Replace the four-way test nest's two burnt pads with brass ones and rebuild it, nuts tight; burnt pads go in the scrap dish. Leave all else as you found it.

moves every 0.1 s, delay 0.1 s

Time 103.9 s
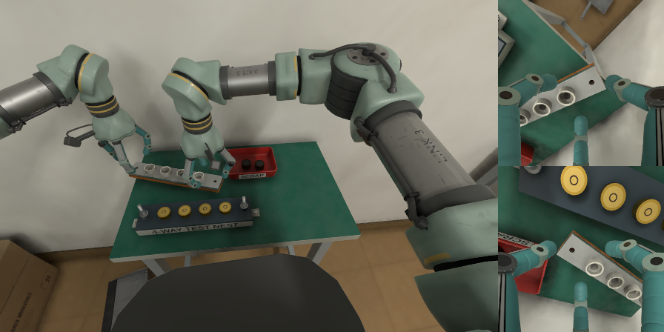C546 R476607347500600501401500514065t500459647i535520646m465520647e544541331 L422608359500600500402500520065t500541647i535480647m465480647e389554297

R501515505
R501510501 L501505500
hold
L501499499
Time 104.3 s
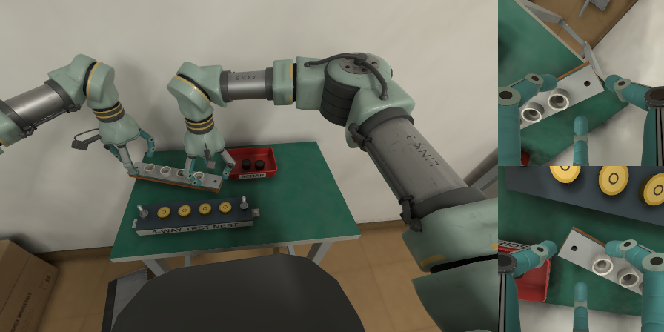C546 R476611349500600500402500521065t500459647i535520646m465520647e544544332 L422612361500600500402500521065t500541647i535480647m465480647e389556297

hold
hold
hold
R501506499 L501504498
R501512499 L501511498
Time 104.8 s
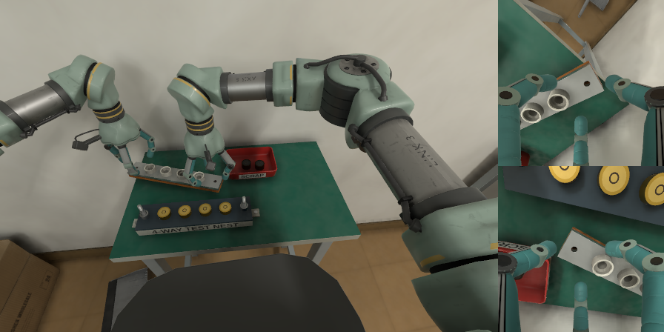C546 R476612349500600500402500521065t500459647i535520646m465520647e544544332 L422612361500600500402500521065t500541647i535480647m465480647e389556298

R501520499 L501518498
R501523499 L501522498
R501523499 L501522499
R501521499 L501520499
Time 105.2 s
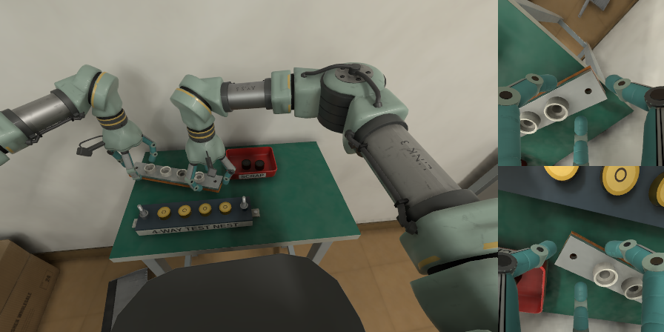C546 R476619349500600500402500521065t500459647i535520646m465520647e543549332 L422618361500600500402500521065t500541647i535480647m465480647e389560297

R501514499 L501514499
hold
hold
hold
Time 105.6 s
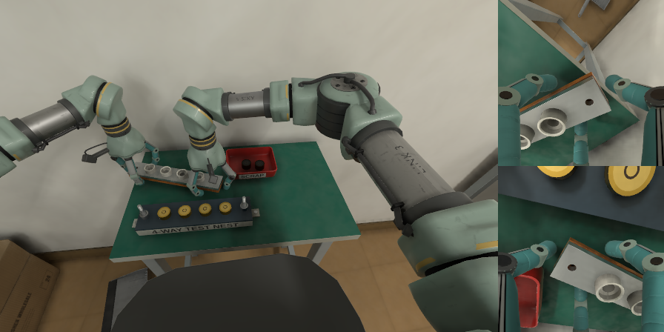C546 R476622349500600500402500521065t500459647i535520646m465520647e543552332 L422622361500600500402500521065t500541647i535480647m465480647e389562297

hold
Rt500504500i497498500m504498500 Lt500496500i496502500m504502500
Rt500505500i496498500 Lt500495500
Rt500505500i496498500m504498500 Lt500495500i496502500m504502500
Rt500505500i496498500m504498500 Lt500495500i496502500m504503500
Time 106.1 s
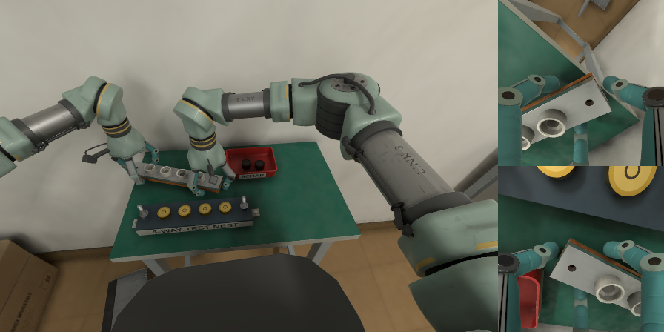C546 R476623349500600500402500521058t500463647i532519646m468518647e543552332 L422622361500600500402500521057t500537647i532482647m468481647e389562297

Rt500505500i496498500m504498500 Lt500495500i496503500m504503500
Rt500505500i496498500m504498500 Lt500495500i496503500m504503500
Rt500500499i501500500m501499500 Lt500499500i499501500m501500500
Rt500504499i495497499m505497499 Lt500495498i493503498m507503498
Rt500508497i489494496m510494496 Lt500491497i488506496m512506496
Rt500512497i485492495m514492495 Lt500488496i485508494m515508494
L502498498i486507495m514508495
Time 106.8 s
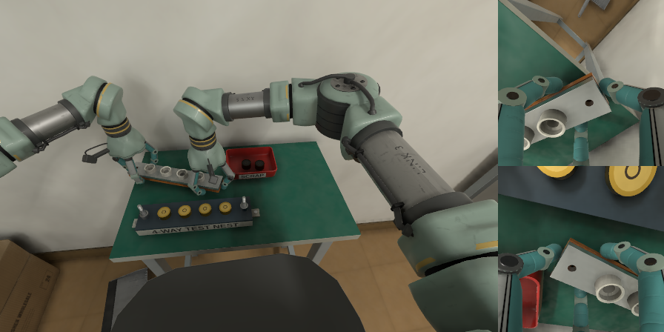C546 R476623349500600500402500521050t500467646i529516646m472516646e543552332 L422623361500600500402500521049t500532646i529484646m471484646e389562297

R499498499 L504498498
R497498500 L506497497t500490497m513507496
R495495500 L508495497
R493493500m513495496 L509492497
R494489500 L509488498i487504496m513504496
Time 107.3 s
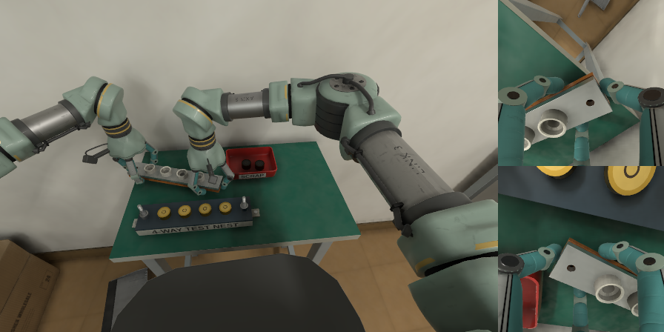C546 R475623349501600500402501521049t500467647i529515646m472514646e543552332 L422622360500600500402500521049t500533647i528486646m471486646e389562297

R495486500t500513496i487496496 L508486498
L508488498
hold
Ri487498497m512498497
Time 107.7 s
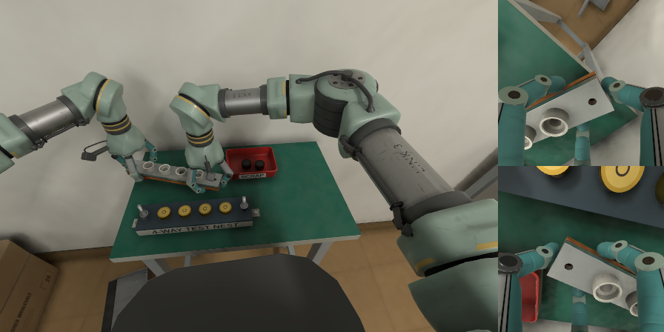C546 R475620349501600500402501522049t500464647i529513646m472513646e542550332 L422620360499600501402499521049t500535647i529487646m472487646e389561297

hold
hold
R497489500 L507490498
R497482499 L507483498
R497474499 L507475497
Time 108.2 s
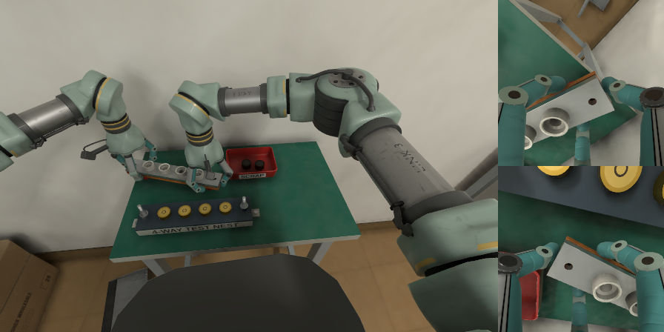C546 R475620349501600500402501522049t500464647i529513646m472513646e542549332 L422619360499600501402499521049t500535647i529487646m472487646e390560297

R497470499 L507470497
R497467499 L507468497
R498466498 L508467495
R502468494501498501500 L511469489499499499500
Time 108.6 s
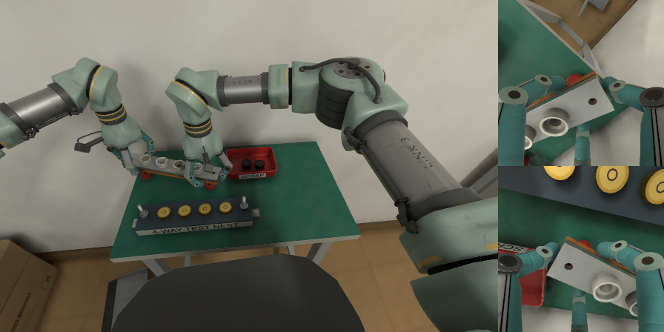C546 R475612349501600500402501521049t500464647i529513646m472513646e542545331 L422612360499600501402499521049t500536647i529487646m472487646e389556297

R507471489500496501500 L515472480499497499500t500486496i487501496
R513478483500493502500 L520478470499494499500
R517485479500491502500 L524486462499492499500e490502491
R520492475501490501500e516498502 L527492457500491499500e490509491
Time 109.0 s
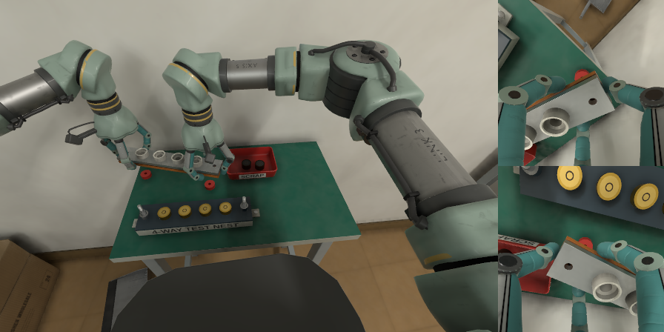C546 R477604347501600500402501519050t500464647i529513646m472513646e545539331 L424604356499600501402499518049t500536647i529487646m471487646e388551296

R521495474501490501500e524494500 L528495454500490499500
R521496473501489501500 L529497453500490499500
R521497473500489502500 L529497453499490499500
R520497473500489501500 L529497453499490499500
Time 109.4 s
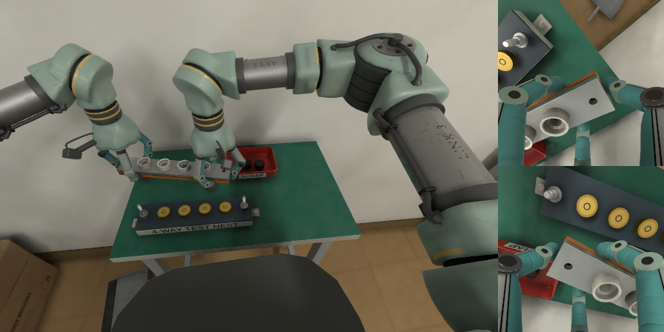C546 R484603339501600500400501509050t500464647i529513646m472512646e553537331 L431602344499600501400499508049t500536647i529487646m472487646e384553292

R520497473500489501500 L529497454499490499500
R518497474500490501500 L528497456500491499500
R516498476500491501500 L526498459500491499500
R512502481500493501500 L521502468
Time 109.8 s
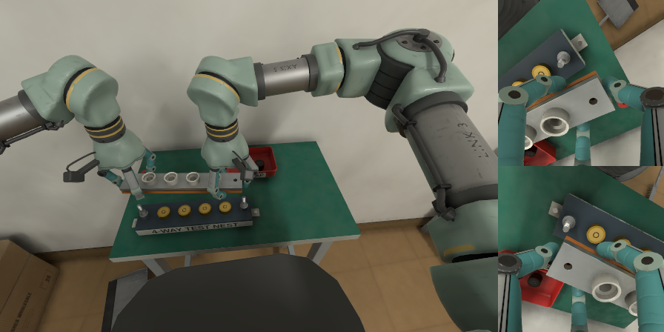C546 R491603332501600500400501498050t500463647i529513646m472512646e560536331 L438602330499600500400499497050t500536647i529488646m472488646e382556291

R507505486500495501500 L516506478500495498500
R503505492 L512506487
R499503496500498501500
L506500497500500499500
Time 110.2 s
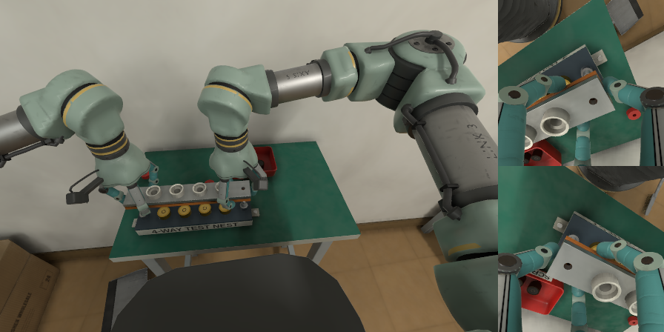C546 R495604327501600500400501492050t500463647i529512646m472512646e564537331 L442604322499600500400499491050t500536647i529488646m472488646e381559290

hold
hold
hold
R496501499 L505500500
R496504499 L505503500
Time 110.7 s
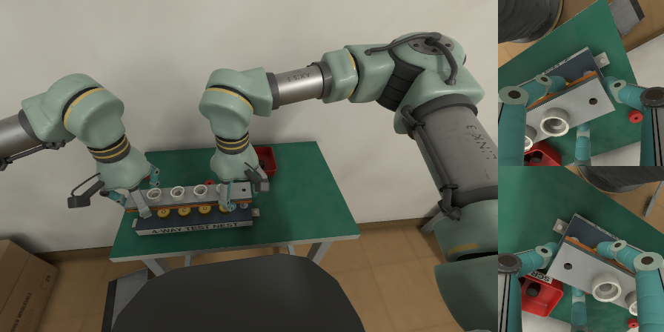C546 R495605327501600500400501491050t500463647i529512646m472512646e564537331 L442605322499600500400499490050t500536647i529488646m472488646e381560290

R496506499 L504506500
R496507499 L504507500
R496507499 L504508500t500485496i487500497m512502497
R496508498 L505508500
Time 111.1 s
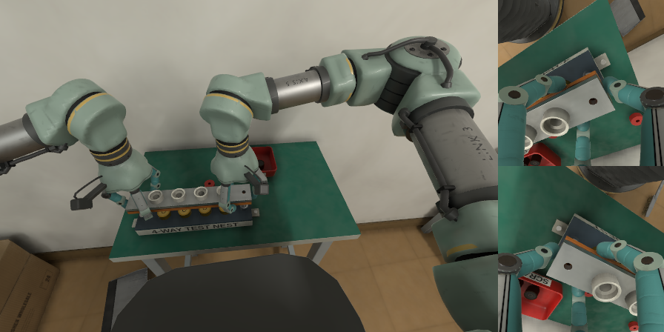C546 R495607327501600500400501491050t500463647i529512646m472512646e564538331 L442607322499600500400499490050t500536647i529488646m472488646e381561290

R496508498 L505508500
R496508498 L505508499
R496505499
Ri488499497m511499497
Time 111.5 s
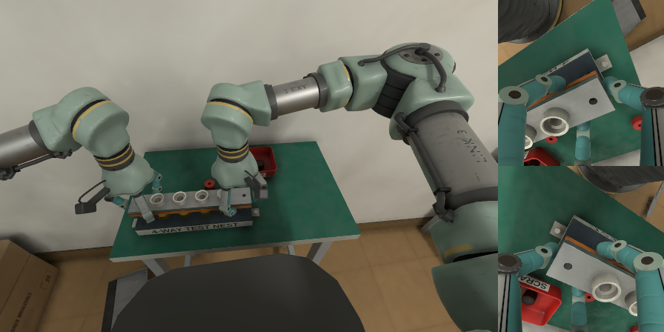C546 R495610327501600500400501491050t500463647i529512646m472512646e563540332 L442610322499600500400499490050t500536647i529488646m472488646e381563290

hold
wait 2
R496501499 L505502500
R496505499 L504505500
R498508499 L502508500
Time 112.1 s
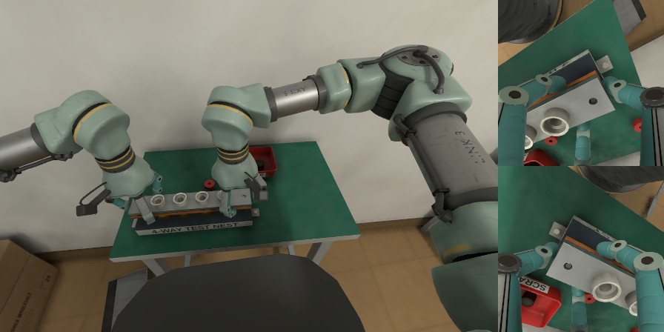C546 R495611327501600500400501491050t500463647i529512646m472512646e563542332 L442611322499600500400499490050t500536647i529488646m471488646e381564290

R500509499 L500509500
R502509499 L498509499
R504508499 L497507499
L498504499t500485495
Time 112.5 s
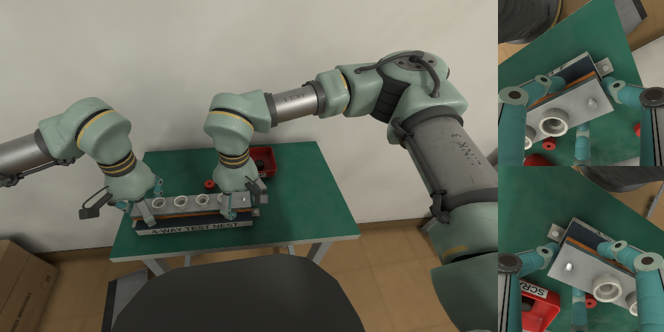C546 R495615327501600500400501491049t500465647i529514646m472514646e564544332 L441615322500600500400500491049t500534647i528486646m471486646e380566288

Rt500514495i488496496m512496496
Lt500488496i486505496m513506496
L501499499
Rt500512496i487494496m512493496
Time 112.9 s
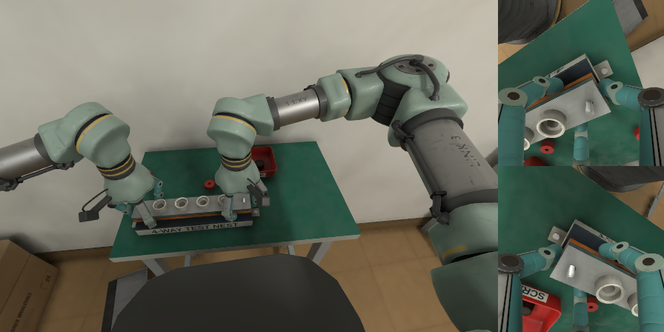C546 R496616327500600500400500491049t500468646i529516646m472515646e565545332 L441616322500600500400500491049t500532646i528484647m471484647e380567288

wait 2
Rt500506498i493496498m507497498 Lt500494498i492503498m507504498
Rt500501500i499500500m501500500 Lt500499500i499500500m501500500
Rt500499500i501501500m499501500 Lt500501500i501499500m499499500
Rt500498500i502501500m498502500 Lt500503500i502499500m498499500
Rt500498500i502501500m498502500 Li502498500m498498500
Lt500502500i502499500
Ri501501500 Lm499499500
hold
R501495500 L501497499
R501486500 L501495499t500501501
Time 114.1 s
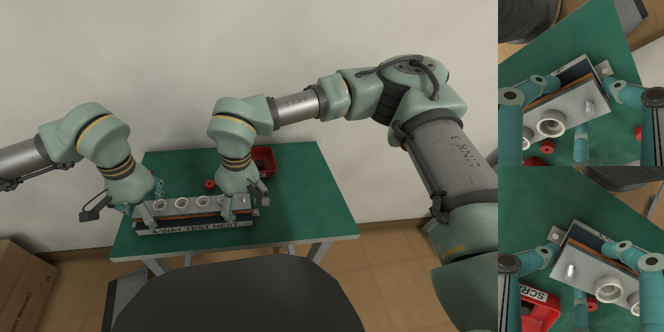C546 R496616327500600500400500491056t500464646i532518647m469517647e564545332 L441616322500600500400500491056t500536646i532482647m468482647e380567288

R501474500500499501500m499501500 L501492499
R500463501500496501500 L501490499t500501500
R498462502500491500500 L501488499
R495471504500484500500 L501486499
